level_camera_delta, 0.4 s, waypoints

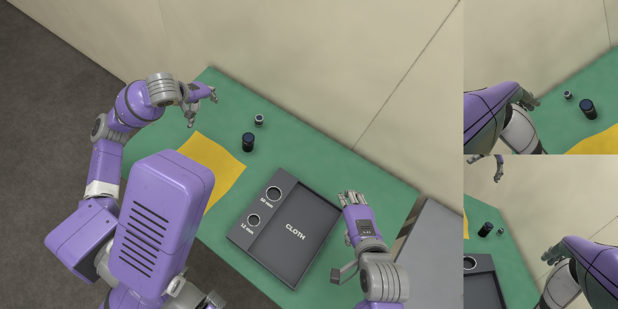R 283 761 206, 14 94 31, -5 -31 95, 96, tips 15 -12 123, 21 106 124, 4 106 125, -13 107 122. L -98 769 545, 0 100 0, -61 0 -79, 96, tips 15 12 123, 21 -106 124, 4 -106 125, -13 -107 122. Base. Camera 1041, -1 89 46, 100 1 0

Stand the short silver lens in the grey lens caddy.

R483537464463489514500t500500500i500500500m500500500r500500500 L500500500 B500500500
